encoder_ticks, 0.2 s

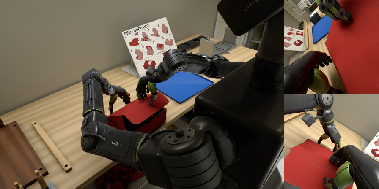R joints 63 26 -62 125 42 -102 81, 423 -26 965, -4 18 -98, 100 2 -4, 46, tips 15 16 124, 21 77 125, 4 78 125, -13 78 122, -27 80 109. L joints 61 9 -46 56 75 -81 -58, 566 11 863, 0 1 -100, 0 100 1, 80, tips 15 1 125, 21 -95 125, 4 -94 125, -12 -95 121, -27 -92 108. Torso joints 401. Base. Camera -85 441 1482, 61 -54 -58, -67 -74 -3
2767,2345,1345,3472,2527,882,2967,46,15,16,124,21,77,125,4,78,125,-13,78,122,-27,80,109,2742,2147,1522,2687,2902,1124,1388,80,15,1,125,21,-95,125,4,-94,125,-12,-95,121,-27,-92,108,401,0,0,2048

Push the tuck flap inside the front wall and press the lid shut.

2766,2345,1345,3472,2526,883,2967,46,14,17,124,21,77,125,4,77,125,-13,78,122,-27,80,109,2727,2155,1521,2707,2899,1129,1395,80,15,1,125,21,-95,125,4,-95,126,-12,-95,121,-28,-95,106,401,0,0,2048
